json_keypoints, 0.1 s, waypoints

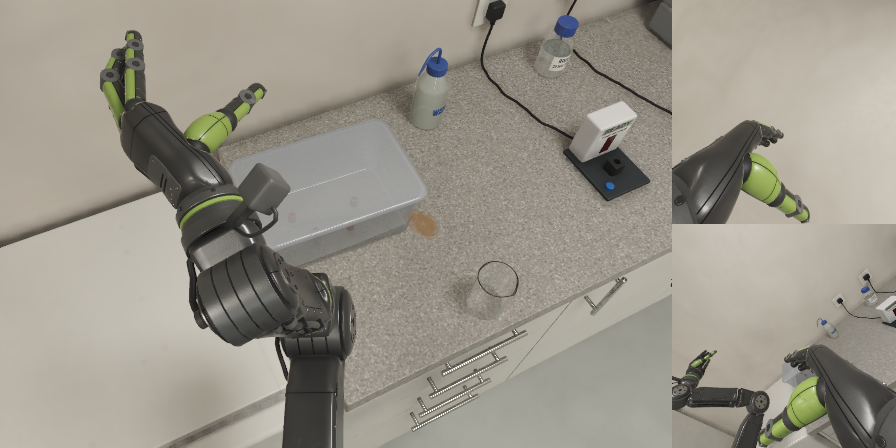R 400 -75 462, -33 94 -14, 95 32 -3, 96, tips 15 -12 123, 21 106 124, 4 106 125, -13 107 122, -28 104 102. L 414 463 606, 98 17 -4, 15 -94 -30, 96, tips 15 12 123, 21 -106 124, 4 -106 125, -13 -107 122, -28 -104 102. Camera 54 218 990, 53 15 -83, 32 -95 3
{"right": {"points": [439.2, -187.0, 479.1, 345.2, -93.6, 464.4, 454.9, -56.0, 460.4], "thumb": [14.9, -12.0, 123.1], "index": [21.1, 105.6, 124.3], "middle": [3.9, 106.3, 125.3], "ring": [-12.6, 106.7, 121.6], "little": [-28.2, 104.3, 102.2]}, "left": {"points": [295.8, 442.6, 611.4, 422.6, 408.1, 588.5, 405.5, 517.3, 623.9], "thumb": [15.0, 11.9, 123.1], "index": [21.1, -105.6, 124.2], "middle": [3.9, -106.2, 125.3], "ring": [-12.6, -106.9, 121.5], "little": [-28.1, -104.4, 102.2]}}

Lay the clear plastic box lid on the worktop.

{"left": {"points": [299.0, 439.4, 605.4, 425.2, 408.0, 583.5, 409.2, 511.1, 616.9], "thumb": [15.0, 1.0, 124.1], "index": [21.1, -93.6, 125.2], "middle": [3.9, -94.2, 125.3], "ring": [-12.6, -94.9, 121.5], "little": [-28.1, -95.4, 107.2]}}
